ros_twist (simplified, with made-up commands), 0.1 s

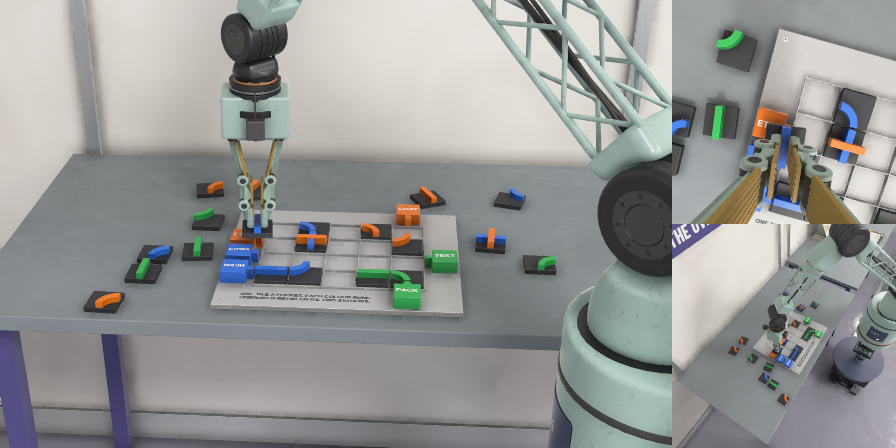R 632 -517 88, 2 -1 -100, -99 -14 -2, 11. Base. Camera 355 1166 926, 7 -89 -45, -100 -8 0

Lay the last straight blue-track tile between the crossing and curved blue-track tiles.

twist: {linear: {x: -0.210, y: 0.088, z: -0.002}, angular: {x: -0.02, y: -0.01, z: -0.31}}
gripper: {position: 0.000}
cmd_vel: {linear: {x: 0.000, y: 0.000}, angular: {z: 0.00}}
